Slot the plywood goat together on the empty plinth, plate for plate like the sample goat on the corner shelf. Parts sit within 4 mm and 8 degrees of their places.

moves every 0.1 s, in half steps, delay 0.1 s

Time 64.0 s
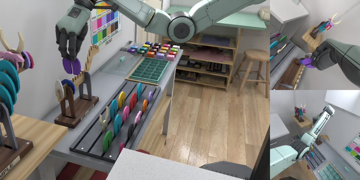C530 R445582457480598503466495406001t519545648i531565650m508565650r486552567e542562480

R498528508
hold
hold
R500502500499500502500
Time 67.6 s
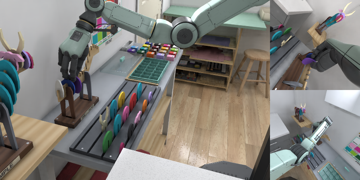C530 R445602458478598502468494406015t519538649i531573650m508573650r486549573e546567482

R505468498500504500500t500501500r500500504
R512460495500514500500r500500503
R524468492502526501500
R535482489504534502500
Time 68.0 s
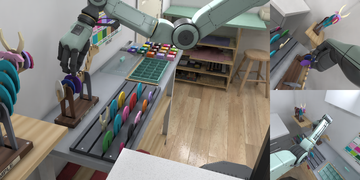C530 R446596458478598503463494407015t519539649i531573650m508573649r487549579e547568481

R540496484504538500500
R540504484504538500500
R539510486504536502500
R539514486504536502500
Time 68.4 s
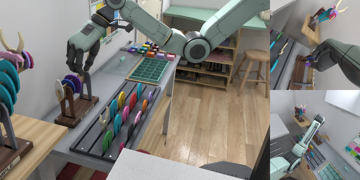C530 R455595455479597512436496423015t519539649i531573650m508573649r487549579e557579476

R538516488504536500500
R536518487504536500500
R534522486504538500500
R533524488504538500500
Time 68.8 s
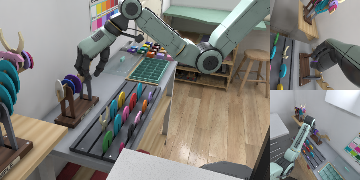C530 R464599452483597520417497445015t519539649i531573650m508573649r487549579e567587471

R531526489504536502500
R529528488504536502500
R528530490504536500500
R526532489504536500500
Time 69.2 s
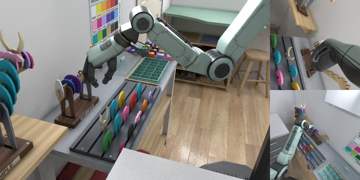C530 R471604450489596526404497471015t519539649i531573650m508573649r487549579e576592466

R523534490504536500500
R522534493504536500500
R519536494504536500500
R517540493504536502500
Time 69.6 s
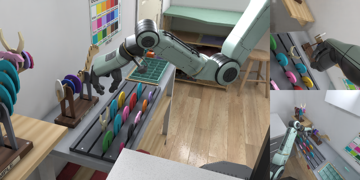C530 R476612448497595531400497499015t519539649i531573650m508573649r487549579e581594461

R513540493504536502500
R509540496504536500500
R506540496504534500500
R504540497504524502500
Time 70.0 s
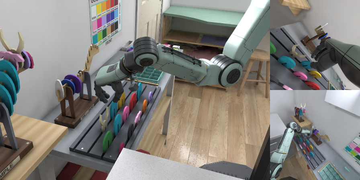C530 R479620447504594533403496524015t519539649i531573650m508573649r487549579e582594458

R503540499502510501500
R502530501
R500512500
hold
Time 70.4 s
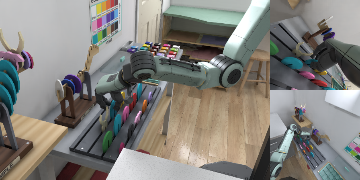C530 R480628447508594534406495535015t519539649i531573650m508573649r487549579e582593456

hold
hold
Rt500504500i500496500m500497500
Rt500505500i500495500m500496500
Rt500505500i500494500m500496500
